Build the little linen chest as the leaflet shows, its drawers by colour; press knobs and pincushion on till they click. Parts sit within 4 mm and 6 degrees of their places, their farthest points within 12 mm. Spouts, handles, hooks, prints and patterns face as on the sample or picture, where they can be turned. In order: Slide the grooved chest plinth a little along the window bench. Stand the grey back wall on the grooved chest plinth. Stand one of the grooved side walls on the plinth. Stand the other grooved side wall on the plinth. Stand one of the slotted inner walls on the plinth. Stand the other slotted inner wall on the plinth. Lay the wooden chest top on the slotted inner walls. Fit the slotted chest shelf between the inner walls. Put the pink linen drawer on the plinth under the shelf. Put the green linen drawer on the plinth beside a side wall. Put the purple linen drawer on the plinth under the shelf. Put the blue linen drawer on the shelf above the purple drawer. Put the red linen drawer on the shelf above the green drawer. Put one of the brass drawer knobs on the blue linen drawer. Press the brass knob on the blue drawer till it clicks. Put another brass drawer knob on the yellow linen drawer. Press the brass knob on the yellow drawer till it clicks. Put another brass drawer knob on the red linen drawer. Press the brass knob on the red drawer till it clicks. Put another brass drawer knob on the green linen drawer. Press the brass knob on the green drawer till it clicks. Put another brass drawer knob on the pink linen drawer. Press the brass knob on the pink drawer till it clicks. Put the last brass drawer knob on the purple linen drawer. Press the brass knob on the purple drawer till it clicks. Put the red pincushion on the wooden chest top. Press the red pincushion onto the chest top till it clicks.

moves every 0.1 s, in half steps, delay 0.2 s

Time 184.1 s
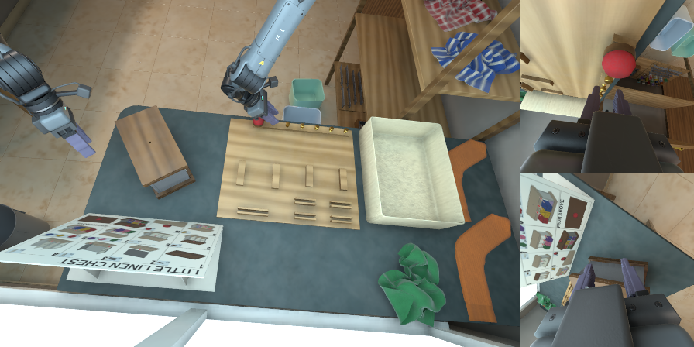C567 R394658334525594479446532578050e315557385 L526684383564576501499500600028e534566395

R517550532550496473500
R517548532552496472500
R518542531546498475500
R521536525538498480500
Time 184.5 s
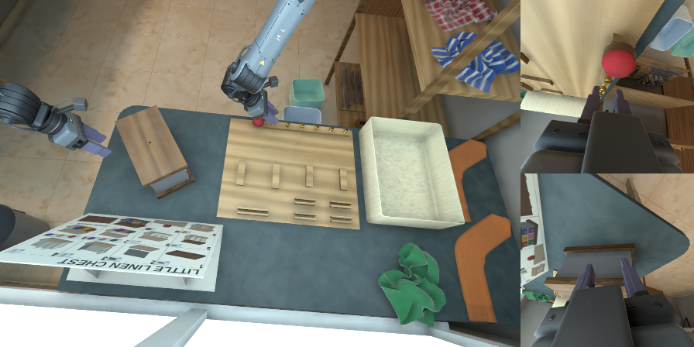C567 R398669342544589514449512585050e321565375 L526684383565576501499500600028e534567395

R525530523525498485500
R527522518513498493500
R522514515
R510506504500500500500
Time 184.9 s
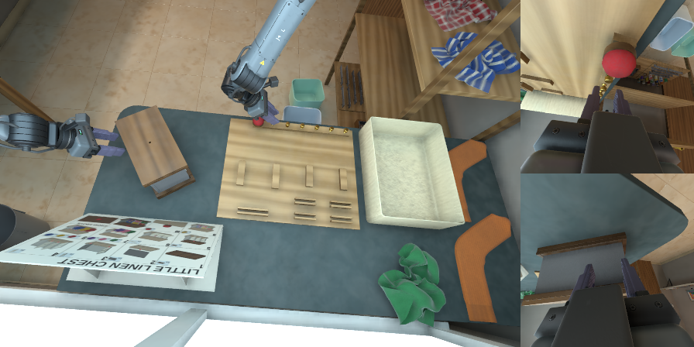C567 R403676348553579531449500586050e329572368 L526684383565576501499500600028e534567395

hold
hold
hold
R500500500
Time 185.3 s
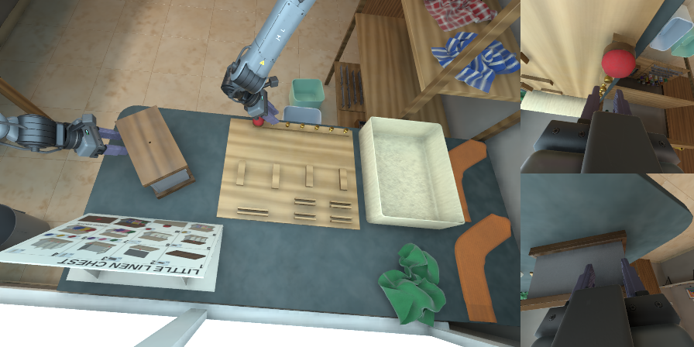C567 R404677348553579531449500586050e330573368 L526684383564576501499500600028e534567395

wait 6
L503512500
L503526500
L501530499
L501526499
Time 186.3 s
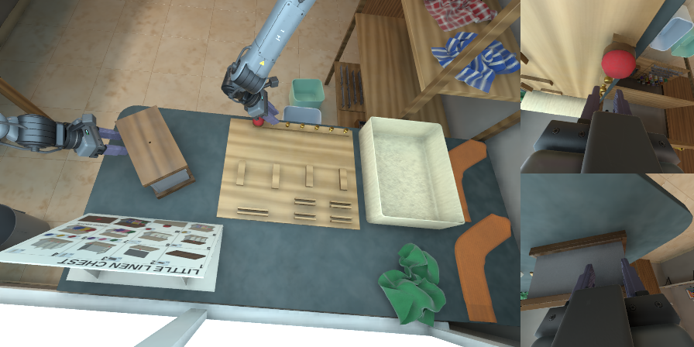C567 R404677348553579531449500586050e330573368 L527687383565576501499500600028e532568394

L501514499499500501500
L500504500
hold
hold
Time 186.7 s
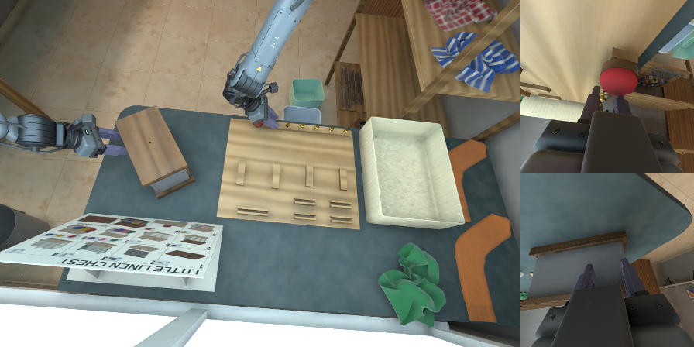C567 R404677348553579531449500586050e330573368 L527690383564577500499501600028e530569393

L500500500500500500472
hold
hold
hold
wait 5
